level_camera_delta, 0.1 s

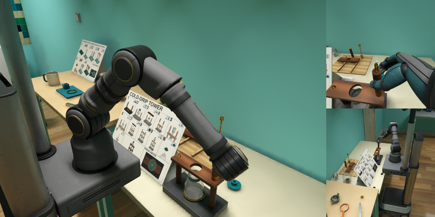R 166 458 589, -35 69 63, 87 0 49, 31, tips 13 17 105, 17 61 105, 4 61 105. Base. Camera 708, -1 44 90, 100 1 0

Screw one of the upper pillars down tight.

R500500500500500500494t500506500i500497500m500496500 B500500500
